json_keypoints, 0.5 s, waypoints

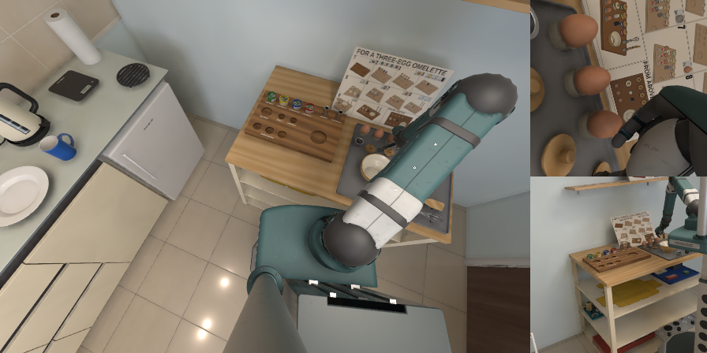R 547 -382 943, -3 -50 -87, 100 -6 0, 18, tips 15 23 125, 15 70 125, 6 43 74. Base. Camera -2 179 1727, 39 4 -92, 10 -100 0
{"arm": {"points": [550.6, -322.3, 1047.5, 528.0, -380.7, 943.4, 566.2, -383.1, 943.5], "thumb": [15.3, 23.5, 124.5], "index": [15.4, 70.2, 125.1], "middle": [6.3, 43.3, 74.3]}, "base": [0.0, 0.0, 0.000]}

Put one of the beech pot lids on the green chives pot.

{"arm": {"points": [550.4, -321.2, 996.1, 528.0, -379.4, 891.8, 566.4, -381.8, 892.0], "thumb": [15.1, 23.4, 124.5], "index": [15.2, 70.0, 125.3], "middle": [5.9, 43.3, 74.5]}}
